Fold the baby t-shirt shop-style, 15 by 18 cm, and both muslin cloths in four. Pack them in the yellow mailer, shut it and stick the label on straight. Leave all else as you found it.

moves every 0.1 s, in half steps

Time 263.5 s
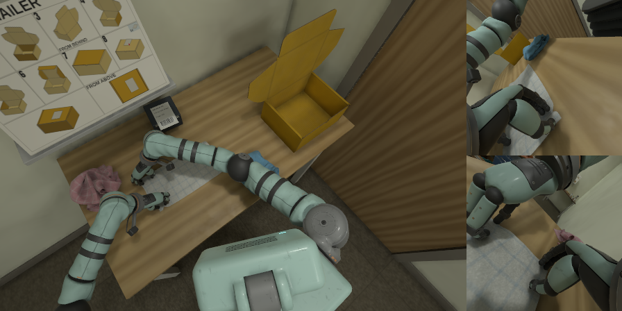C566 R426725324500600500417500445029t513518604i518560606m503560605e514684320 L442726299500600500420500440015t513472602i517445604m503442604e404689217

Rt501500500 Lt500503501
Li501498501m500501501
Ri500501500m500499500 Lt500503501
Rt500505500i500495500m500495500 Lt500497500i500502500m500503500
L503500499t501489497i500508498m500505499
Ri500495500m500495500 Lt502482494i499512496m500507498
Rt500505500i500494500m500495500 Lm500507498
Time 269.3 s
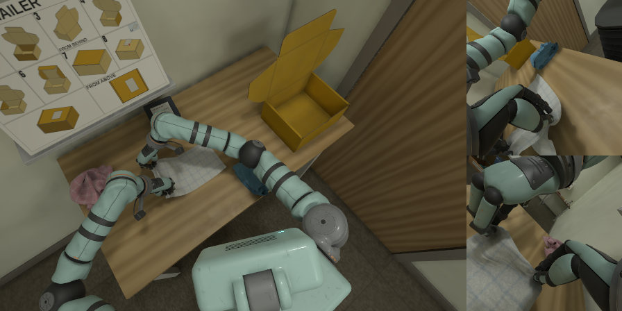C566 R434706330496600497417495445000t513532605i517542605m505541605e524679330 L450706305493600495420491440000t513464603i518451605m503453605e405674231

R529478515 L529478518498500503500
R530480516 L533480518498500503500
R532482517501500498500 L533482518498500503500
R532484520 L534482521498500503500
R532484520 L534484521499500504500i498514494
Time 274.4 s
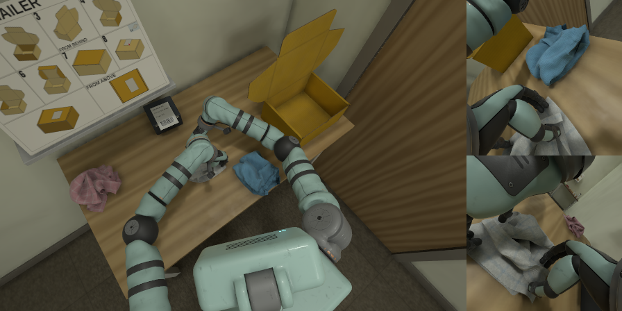C566 R474722358503600502417503444038t513514604i518564605m504564605e554689339 L492722336479596484423474442038t513486605i518436605m503435605e445674268

R509496504503502495500 L508498503502500497500
R514496507505502493500 L513498506503500495500
R520498509507500490500 L518496510506500492500
R521498512505500489500 L519496511506500492500
R519498511505500489500 L518496510506500492500
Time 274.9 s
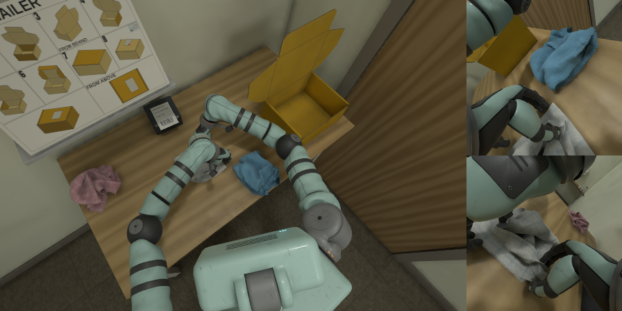C566 R478722361509599506417511445037t513514604i518564605m504564605e555687340 L495722339483598487422479441038t513486605i518436605m503435605e448676269

R519496511507500490500 L518498510507500493500
R521496512507500490500 L518498510507500493500
R521496512507500490500 L518496510506502492500
R519496511507500490500 L518496510506500492500
R516498509506500492500 L514498507505500493500
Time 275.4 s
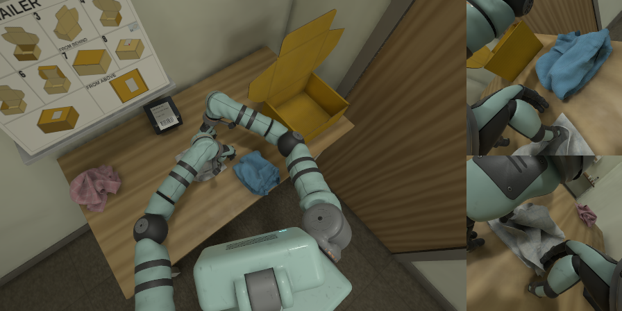C566 R484722366519597512419523446038t513514604i518564605m504564605e556684341 L501723343491599493420489441038t513486605i518436605m503435605e451678270

R511498505505500493500 L511498505
L504496501501500498500
R502496497
hold
hold
hold
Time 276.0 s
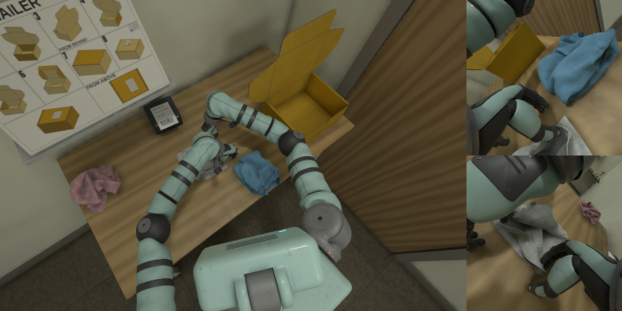C566 R486722367522597514419526447038t513514604i518564605m504564605e557683341 L502723344493600494420491441038t513486605i518436605m503435605e452678270

R501482496500502500500 L499482497503498499500
R501464496500504500500 L498464499503496499500
R502448494500508500500 L497446498501494498500
R504440491499512502500 L496436495501490498500
R506442487498518503500 L485436487504486498500
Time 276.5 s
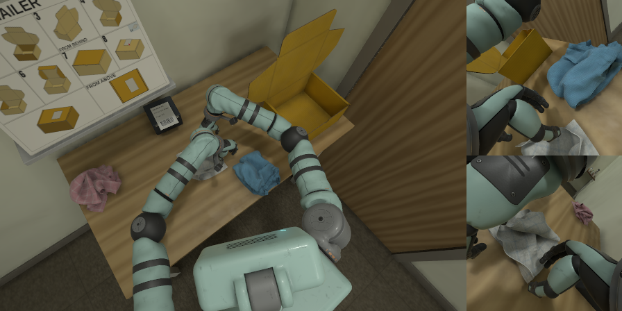C566 R486713366522597513416525451038t513514604i518564605m504564605e559678343 L502713344494600495423492437038t513486605i518436605m503435605e449673270

R507446486498524506500 L470438479505484496500
R507452483498526506500 L459444471503484495500
R505458482498526506500 L452448464503484495500
R508460481498526506500 L447454461503482495500
R511464481498528506500 L449462462503482495500
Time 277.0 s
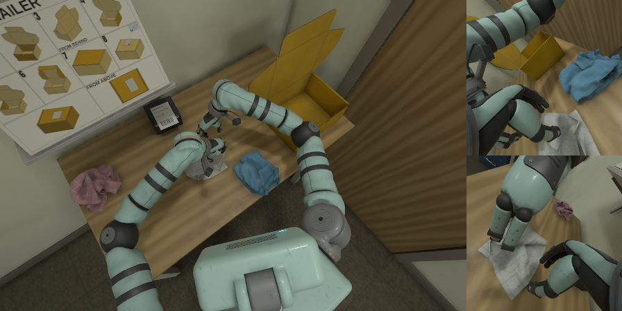C566 R488701362519598506406520473038t513514604i518564605m504564605e567673344 L491698337498600499434498425038t513486605i518436605m503435605e432668263

R511466481497528508500 L454472465502482497500
R511468484498526510500 L458478469501482498500
R511470484500524510500 L462482471498480499500
R513474482500524510500 L462484471498480499500
R514474480500526510500 L462484471500480500500
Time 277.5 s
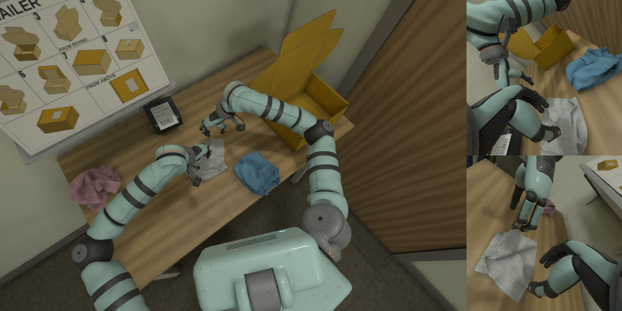C566 R491693358511599502401511497037t513514604i518564605m504564605e577670344 L480693329500600501449501414038t513486605i518436605m503435605e420664254

R514476480500526510500 L462486471500480500500
R514478480500526510500 L462490471500480500500
R514480480500524510500 L465492470500480500500
R510486482499518509500 L472494478500484500500
R506490487498514506500 L480496484498488499500
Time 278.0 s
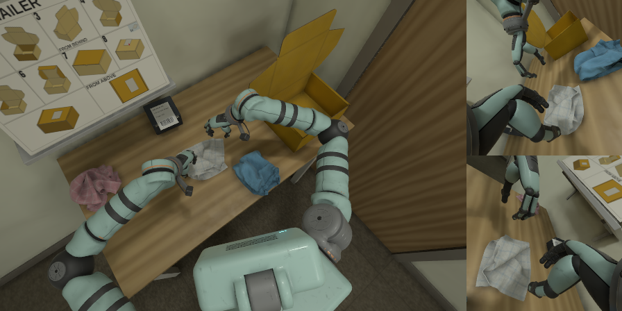C566 R494689353501600500402501520037t513514604i518564605m504564605e586667342 L470691321500600501466501406038t513486605i518436605m503435605e412661246

R505494493 L490498490
R501496496500502500500
hold
hold
R498502503500498500500t500503500i500497500m500498500 L499500504499494502500t500497500i500503500m500503500
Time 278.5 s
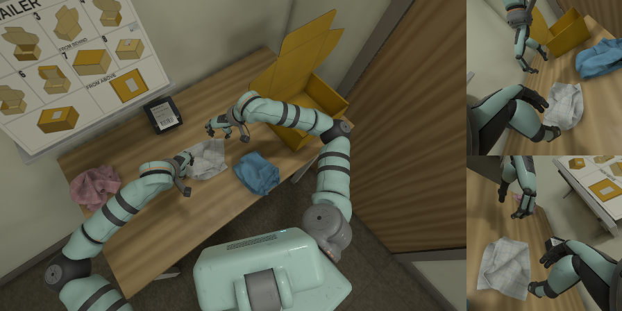C566 R495688352500600500403501523037t513514604i518564605m504564605e587667342 L469691321501600501468501405038t513486605i518436605m503435605e412661245

R496506509i500498500m500499500 L499504512499486502500t500496500m500502500
R495514514502496501500t501510498i500494499m500497499 L498510520502480501500t500489498i500507499m500504499
R493520517502494501500t500501500i500499500m499500500 L496512527502474501500t500498500i500501500m500501500
R492524519500492500500t500507499i500495499m500497500 L496516527500472500500t500492498i500506499m500504499
R493526517500492500500t499498501i500501501m500499501 L496518524500472500500t500503500i500499500m500501500
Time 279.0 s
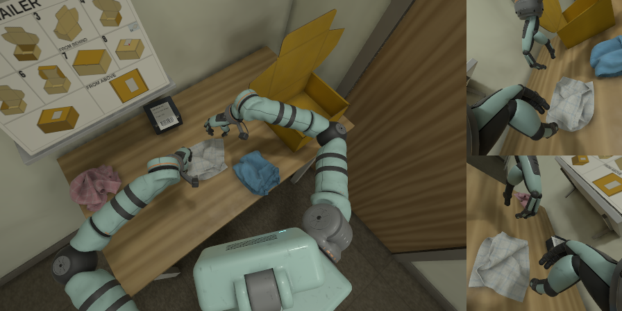C566 R493692356500600500402500520029t513520604i518560605m503562605e585671342 L468694326500600500485500401027t513479604i518440605m503439605e415661249

R494528515502494501500t500503500i500498500m500499500 L498522520502472501500t500503500
R494530513502494501500t500497501i500502501 L499522519502472501500t500504501
R495532511500494500500i500501500m500499500 L499522516500472500500
R495532511500494500500 L498522513500472500500
R496536509502494501500 L496526512502476501500
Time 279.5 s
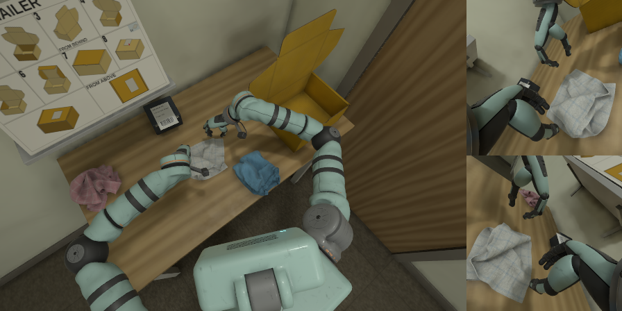C566 R491703361500600500401500512029t513519605i518560605m503561605e583677342 L467702333500600499515500401029t513482604i518440605m503440605e420662254

R497538508503496499500 L498528510502480501500
R495542507501496498500 L499528509500482500500
R498544506500496500500 L501530506500486500500
R498536503500496500500 L501526503502490501500
R499526502e490526493 L499516502502492501500
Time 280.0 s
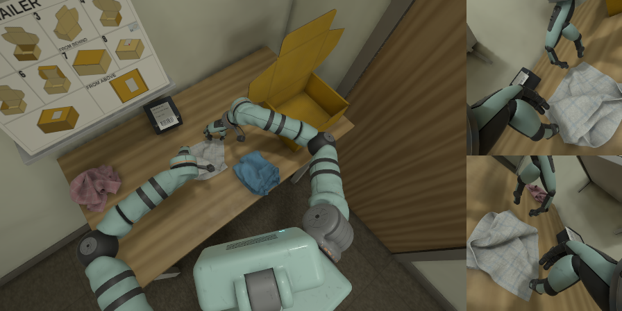C566 R491714364500600500400500509029t513519605i518561605m504560605e582684340 L467710335499600499529500404029t513482604i518440605m503440605e424665257

R501512498 L498508499
hold
R499496497
hold
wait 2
R501498496500498500500 L502500497500502500500
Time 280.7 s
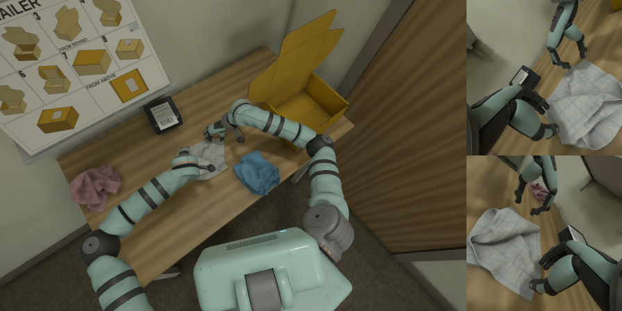C566 R491717364500600500400500508029t513519605i518561605m504560605e581686339 L467712336499600500532500405029t513482604i518440605m503440605e424666257

R501502496 L504504498501506498500
R501508496500498500500 L507508497501512498500
R500510493502496501500 L508512498500516500500
R500510493502496501500 L506514499500516500500
R501510496500496500500 L504516498501514498500
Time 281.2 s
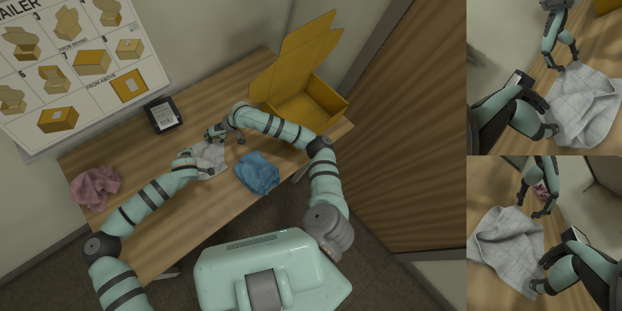C566 R491719363500600501400500505029t513519605i518561605m504560605e582687339 L468715336499600500522500403029t513482604i518440605m503440605e424669257

R499510497 L502518497501508498500
R499510497 L499518497
R499512497 L499520497
R499510497 L501520496
R499508497 L499516497
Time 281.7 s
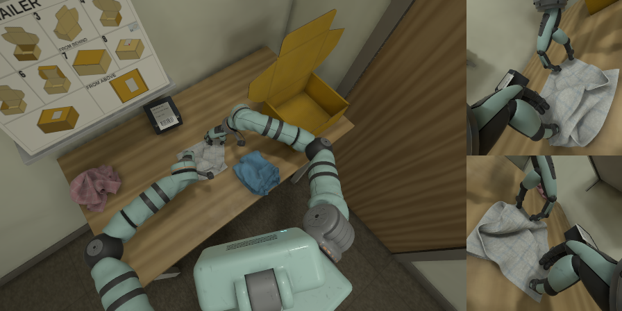C566 R491724363500600500400500504029t513519605i518561605m504560605e582689338 L469721336500600500517500402029t513482604i518440605m503440605e424673256

R499504497 L499510497
L499504497
L499498497500502500500
Lt500501500
L499496497500500500500
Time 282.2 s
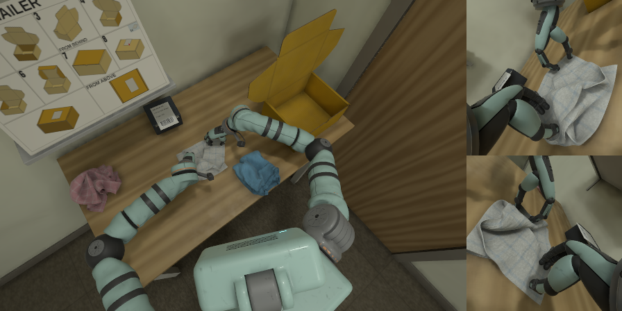C566 R491725363500600500400500504029t513519605i518560605m504560605e581690338 L469723336500600500517500401029t513482604i518440605m503440605e424675256

R499498497
R499500497 L499498497
R502502497 L499500497
R502502497
L501500498
R499502497
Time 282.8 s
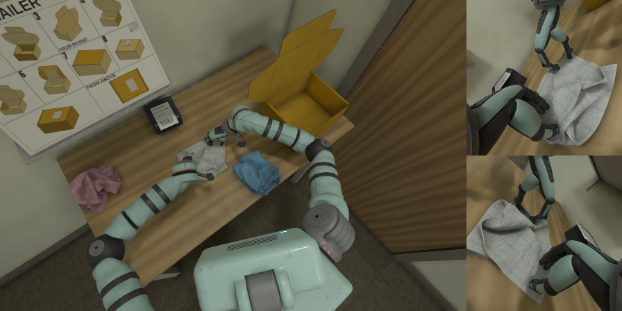C566 R491725363499600500400499504029t513519605i517561605m504560605e582690338 L469724336500600500517500401030t513482604i518440605m503440605e424675256

hold
L499500497
hold
Rm500501500 Lt500500501
Ri501500501
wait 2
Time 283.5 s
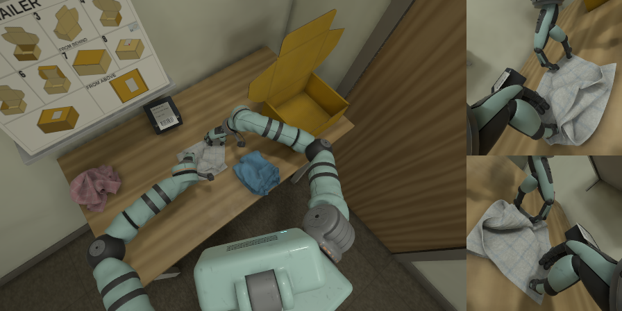C566 R491725363499600500400499504029t513518605i518560606m503561605e582690338 L469724336500600500517500401029t513482605i518440605m503440605e424675256

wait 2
L499500497
Ri500501500
L499500497t500501499
hold
L498500499
Ri501501500 Li500499501
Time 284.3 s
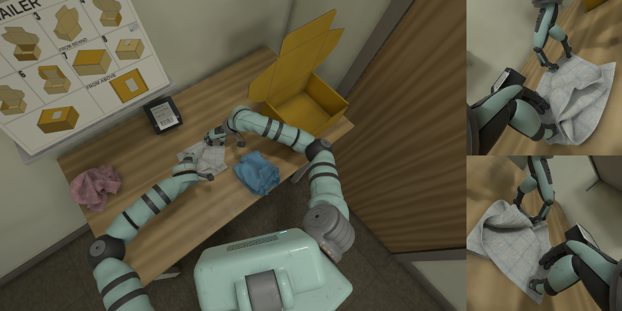C566 R491725363499600500400499504029t513518605i518560605m503561605e582690338 L469725336500600500517500401030t513482604i518440605m503440605e424676256

L499500497
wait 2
Ri500501500 Li500499500
Rt500506500i500496500m500495500 Lt500496500i500506499m500504500
L499502497
Li500506500
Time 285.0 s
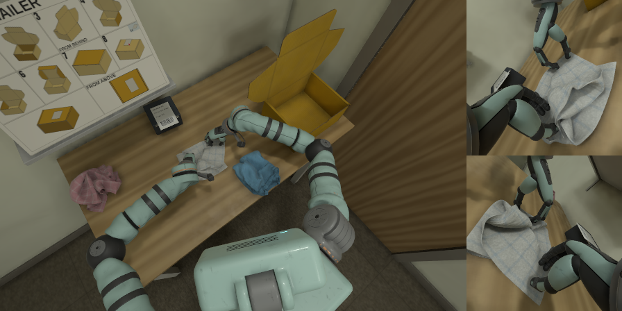C566 R491725363499600500400499504022t513523605i518559605m504557605e582690338 L469725336500600500517500401024t513480604i518444605m503443605e424676256

Rt500505500i500495500m500495500 Lt500496500i500505500m500504500
Rt500504500i500495500m500495500 Li500505500m500504500
Rt500505500i500495500m500495500 Lt500496500i500506499m500504500
R501504498t500505500i500494500m500495500 Lt500496500i500506500m500505500
Rt500505500i500494500m500495500 Lt500496500i500506500m500505500
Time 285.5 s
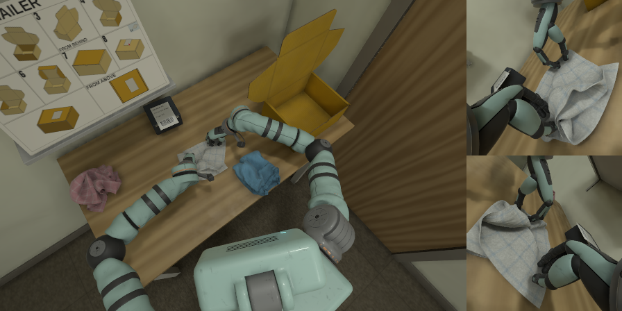C566 R490725363499600500400499504011t513529605i518554606m504551605e581690338 L469725336500600500517500401016t513477604i518449606m503448605e424676256

Rt500505500i500494500m500495500 Lt500496500i500505500m500505500
R503504499t500505500i500493500m500495500 L500504500t500495500i500507499m500505500
Rt500505500i500498499m500495500 Lt500495500i500508499m500505500
R503504499t500505500m500495500 L499502497t500494500m500505500
Rt500506500m500495500 Li500501499m500505500
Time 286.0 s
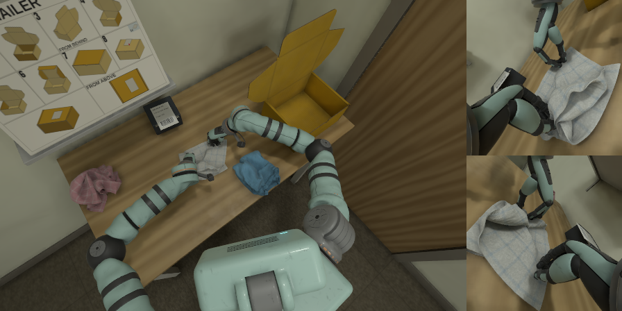C566 R491725363499600500400499504000t513536605i518551605m504543606e581690338 L469725336500600500517500401007t512474605i518455606m503455605e424676256

Rt500506500m500495500 Lt500498499m500505500
Rt500505498i499498499m500499499 Lm500506500
Rt501513495i499491498m500495497 Lt500496499i500501500m500504500
Rt501520492i499486496m501492496 Lt501488497i499506498m501502498
Rt502521491i499485495m501491496 Lt502480494i499511496m501504497
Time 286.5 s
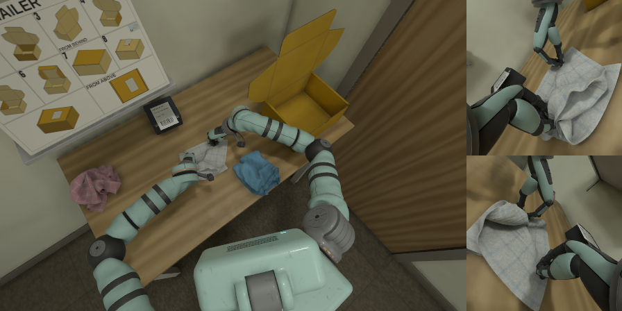C566 R491725363499600500400499504000t513543604i518549605m504539605e581690338 L469725336500600500517500401003t513472605i518455605m503459605e424676256

Lt503474490i498514493m501506495
R501504498i498486494 L501500498i499513494
Rt501519491
L498502499t503478491m500505497
hold
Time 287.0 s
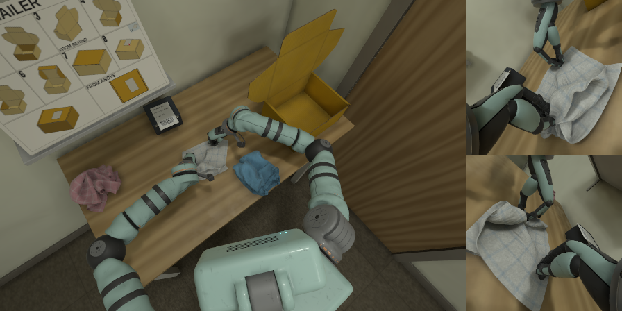C566 R491725363499600500400499504000t514542604i517549605m505538604e581690338 L469725336500600500517500401000t513469604i521458604m504459604e424676256

Lm500506497
L501502498
L501504498
hold
Lt503478491
hold
hold
L498502499
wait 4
L501504498
hold
hold
L498502499
hold
hold
L499504497
hold
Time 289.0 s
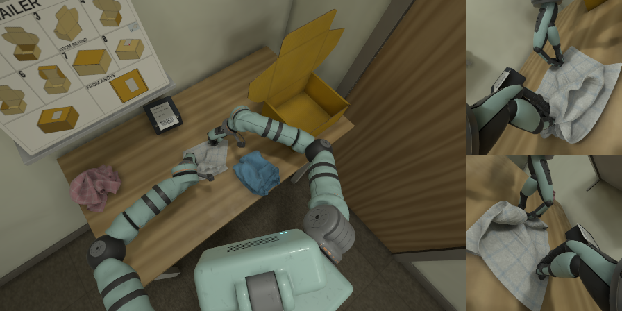C566 R491725363499600500400499504000t514542604i517549605m505538604e581690338 L469725336500600500517500401000t512469604i521458604m503459604e424676256

hold
hold
hold
L500502500
hold
hold
L499504497
hold
hold
L498502499
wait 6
L501504498
hold
hold
L498502499
hold
hold
hold
R502496501 L498492499
R502486501 L500480500
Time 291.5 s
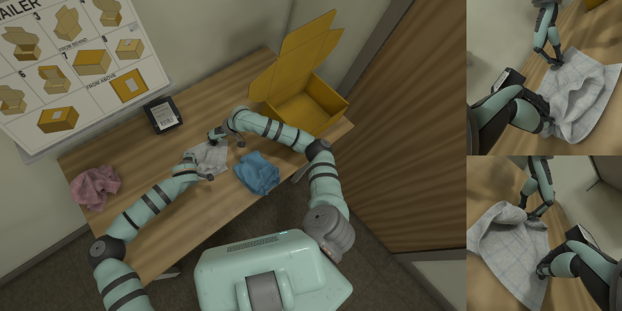C566 R491725363500600500400500504000t514542604i517549605m505538604e581690338 L469724336500600500517500401000t513469604i521458604m503459604e424676256

R500472500 L501466498
R501460498500502500500 L499454497
R503456495500508500500 L497452493500498500500
R503456492501514498500 L497456491500494500500
R505458489501518498500 L494458484500492500500
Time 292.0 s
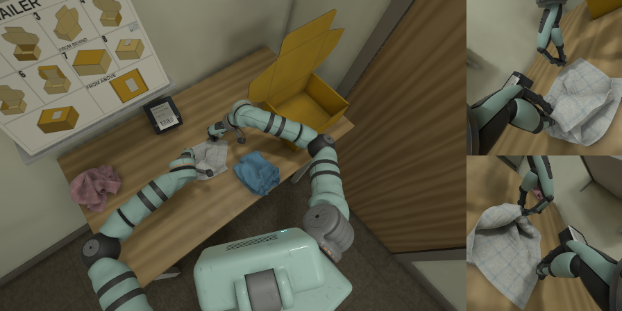C566 R491716363500600500400500510000t514542604i516549605m505538604e583685340 L468714336500600500519500402000t513469604i521458604m503459604e423669256

R506458485500520500500t500508496i501492497m499500499 L490460479500490500500
R510458478500520500500t499501498i501496499m498502500 L487462469500490500500
R514458476500520500500t499497499i501499500m498503501 L483464464500490500500
R510466478500516500500i500498500 L486472468498492499500
R508476481498512499500 L491480474498494499500
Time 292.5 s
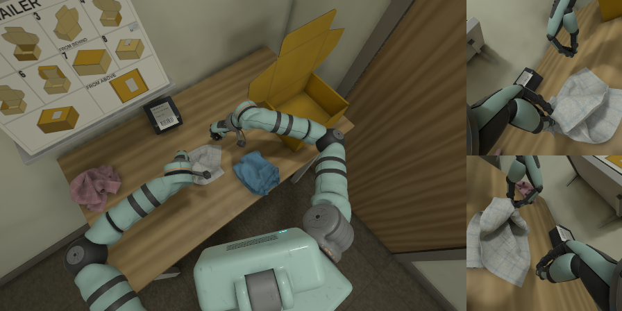C566 R494705358500600501404500528000t513540603i518549606m503539604e587677340 L465705328500600500528500404000t513469604i521458604m503459604e418663252

R505486489 L493490485
Rm500501500
L499498497
Rt499501499
Rt499501500
Ri500498499
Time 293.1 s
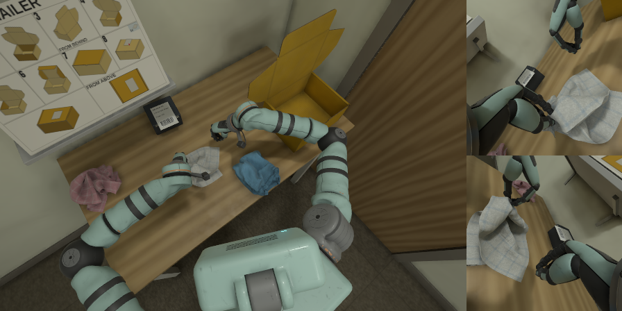C566 R495704357501600500405501530000t513539603i518548606m503539604e588676340 L464704327500600500529500404000t513469604i521458604m503459604e417662251

hold
hold
R495502497502498501500t499500500
R492506494502494501500t499493501i500504500m500508502
R487510491500490500500t499481502i500512501m499516502
R484516491500488500500t499474501i500516500m500523501
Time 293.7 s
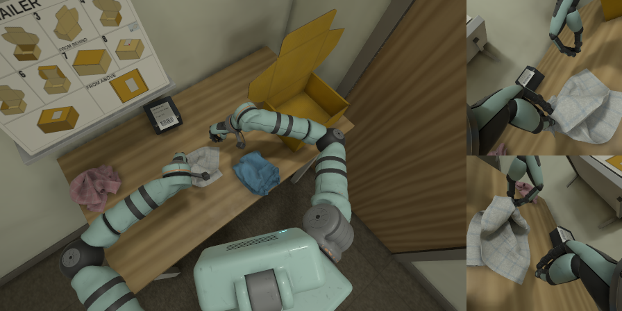C566 R493706357500600500403500526001t513534604i518551605m503545605e587678340 L464704327500600500529500404000t513469604i521458604m503459604e417662251

R484518491500488500500i500514500m501516500
R484518491500486500500m501512499
R484518491502486501500t500495500i500503500
R487520491501488503500m500504500
R489520492500488500500
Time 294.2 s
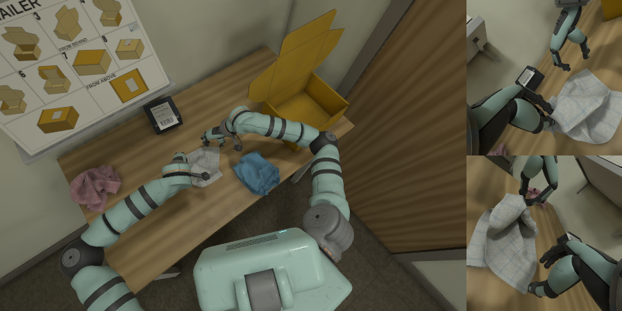C566 R489712355499600500401499514038t512513605i518565606m504564605e583683340 L464704327500600500529500404000t513469604i521458604m503459604e417662251

R489518492500486500500
R487520494500488500500
R487520494500490500500
R492520494502492501500
R495522494502492501500
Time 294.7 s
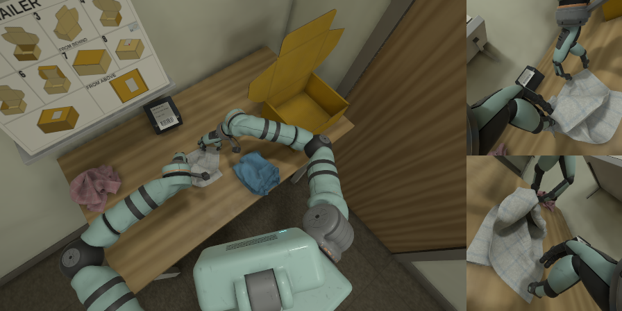C566 R486718354499600500400499503039t512513605i518565606m504565605e580687339 L464704327500600500529500404000t513469604i521458604m503459604e417662251

R496524495
R498522496500498500500
R499518497
R499512497
R499504497
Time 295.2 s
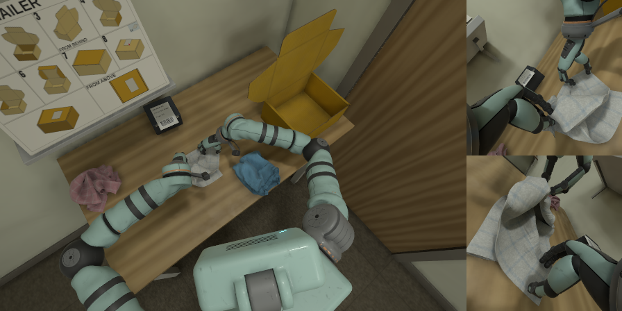C566 R485724353499600500400499500039t512513605i518565606m504565605e579690338 L464704327500600500529500404000t513469604i521458604m503459604e417662251

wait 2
R501498498
R501500498
hold
R499502497i499500499
hold
Ri499500500
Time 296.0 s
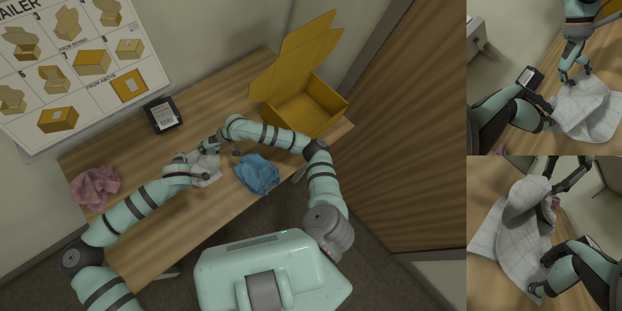C566 R485725353499600500400499500039t512513605i518565605m503565605e579691338 L464704327500600500529500404000t513469604i521458604m503459604e417662251

R501502498
hold
R501504498
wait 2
Rt501506499i500495500m500496500
R500502500
Rt500505500m500496500
Rt500504500i500495500m500496500
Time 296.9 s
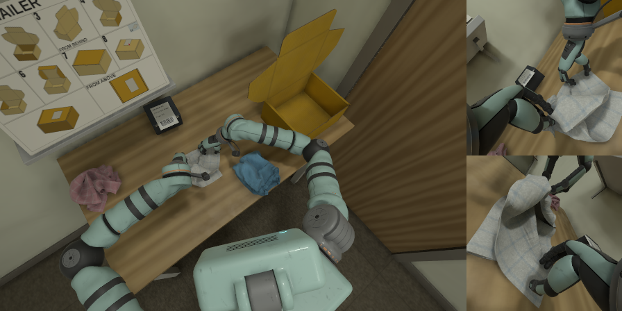C566 R485725353498600500400498500032t513518604i517563605m503562605e579691338 L464704327500600500529500404000t513469604i521458604m503459604e417662251

Ri500495500m500496500 L501496498
Rt500504500m500496500
Rt500504500i500495500m500496500
Ri500495500m500496501
Rt500504500i500495500m500496501
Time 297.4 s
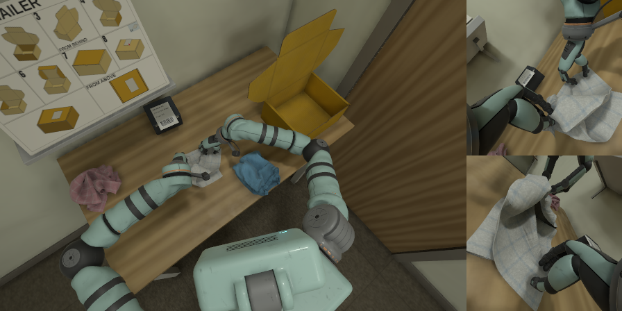C566 R485725353498600500400498500021t513523604i517558605m503557605e579691338 L464704327500600500529500404000t513469604i521458604m503459604e417662251

Ri500495500m500496500
Rt500504500i500495500m500495500
Rt500504500i500494500m500495500
Rt500504500i500494500m500495500
Rt500504500i500494500m500495500
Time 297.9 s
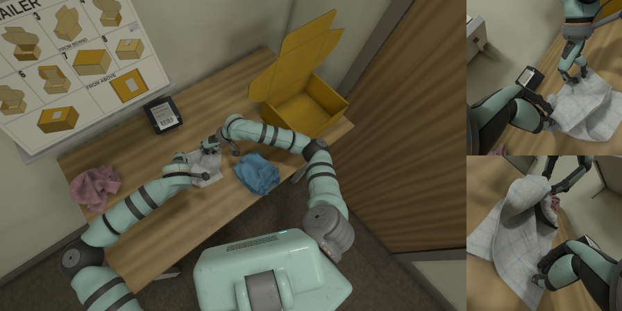C566 R485725353499600500400499500010t513528604i517552606m503550605e579691338 L464704327500600500529500404000t513469604i521458604m503459605e417662251

Rt500504500i500494500m500495500
Rt500504500i500493499m500495500
Rt500505500i500492499m500494500
Rt500506500i500497499m500494500
Rt500501499m500493499
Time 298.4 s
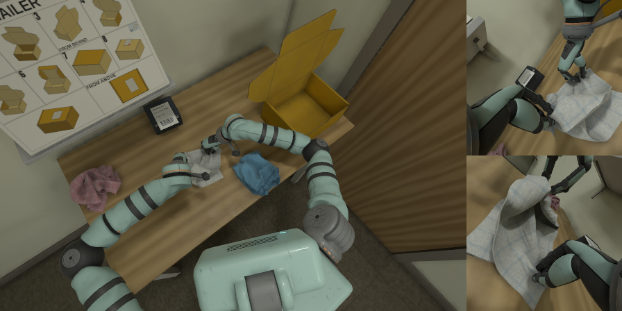C566 R485725353499600500400499500004t513530606i517547606m503546607e579691338 L464704327500600500529500404000t513469604i521458604m503459605e417662251

Rt500508498i500493498m500496498
Rt501515494i499488496m501494496
R501504498t502522491i499484494m501493495
Rt502523491i499484494m501492496
hold
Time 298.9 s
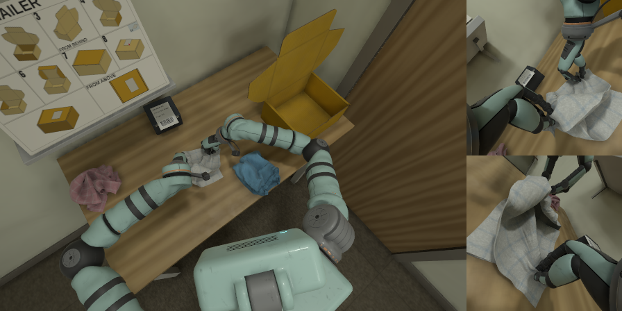C566 R485725353499600500400499500000t512532604i517544606m503543605e579691338 L464704327500600500529500404000t513469604i521458604m503459605e417662251

hold
Ri502486494
hold
hold
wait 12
R501494498498504499500t504523490i501484493m500493496 L495492494
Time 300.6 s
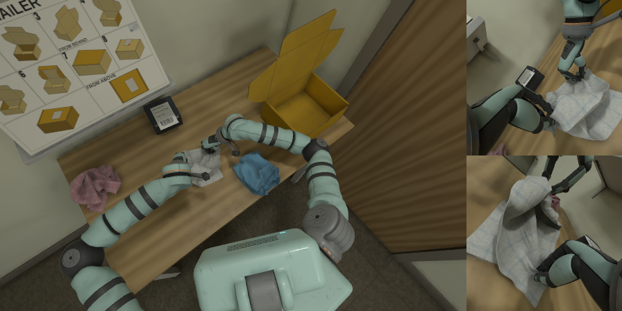C566 R485725353499600500400499500000t511532605i515544606m504543605e579691338 L464704327500600500529500404000t513469604i521458604m503459605e417662251

R502480497499508497500 L488484489500498500500
R501462496501512498500 L481476482502496501500
R502448494500514500500m501493496 L478472472502496501500
R503444492500518500500 L476470468500496500500
R501446491500520500500 L476470468500496500500
